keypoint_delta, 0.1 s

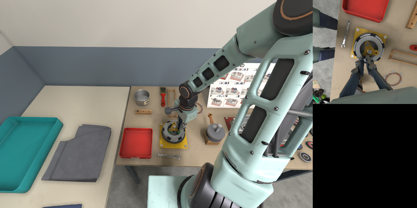R 127 630 361, 0 100 0, -47 0 88, 9. Base. Camera 754, 0 77 63, 100 0 0

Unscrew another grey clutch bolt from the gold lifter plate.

R500501500497500503500500495 B500500500
